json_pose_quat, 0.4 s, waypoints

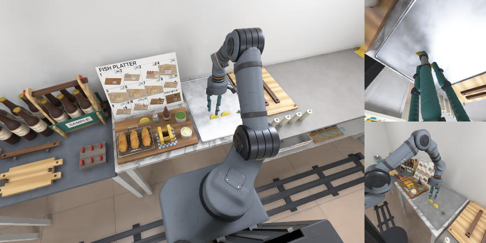R 505 -184 56, -19 -1 -98, 98 1 -19, 42. Base. Camera 7 150 802, 53 -15 -84, -27 -96 0
{"arm": {"position": [0.505, -0.184, 0.056], "rotation": [0.066, -0.701, -0.706, 0.070], "gripper": 0.042}, "base": [0.000, 0.000, 0.000]}

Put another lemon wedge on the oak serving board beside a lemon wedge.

{"arm": {"position": [0.499, -0.183, 0.024]}}
